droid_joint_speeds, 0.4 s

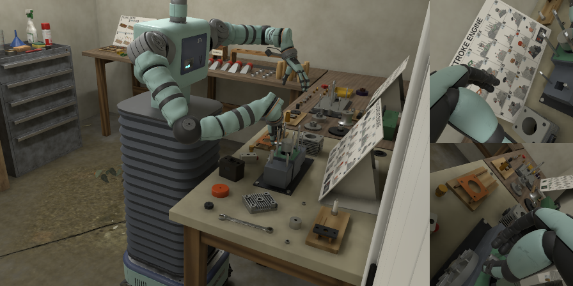R joints 43 26 -41 95 95 -82 -15, 428 -1 127, 3 9 -100, 0 100 9, 19, tips 13 24 105, 17 54 105, 4 56 105. L joints 47 77 -37 131 89 -80 64, 419 220 278, 0 0 -100, -91 41 0, 81, tips 13 14 101, 18 -93 102, 3 -93 103. Torso joints 322. Base. Camera 817 -1274 694, -41 82 -41, 89 46 3

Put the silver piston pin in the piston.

[-0.03, 0.02, -0.02, 0.09, -0.03, 0.01, 0.06, 0.76, 0.000, 0.000, 0.000, 0.000, 0.000, 0.000, 0.000, -0.004, 0.001, 0.00, 0.00, 0.00, 0.00, 0.00, 0.00, 0.00, 0.00, 0.000, 0.000, 0.000, 0.000, 0.000, 0.000, 0.000, 0.000, 0.000, 0.000, 0.000, 0.000, 0.000]
